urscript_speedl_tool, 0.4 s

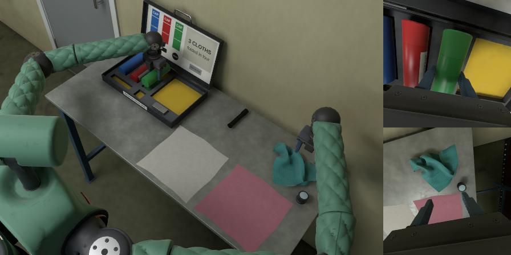R 467 1103 733, 0 100 0, 77 0 -64, 70. L -137 1250 1289, 0 100 0, 77 0 -64, 51. Base. Camera 1317, 3 79 61, 100 -3 0

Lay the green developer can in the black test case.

speedl(in_tool([-0.050, 0.082, 0.087, 0.00, 0.00, 0.00]), a=5) # right
rq_move(93) # right
speedl(in_tool([0.000, 0.001, 0.020, 0.00, 0.00, 0.00]), a=5) # left
rq_move(154) # left
set_base([0.000, 0.000, 0.000])
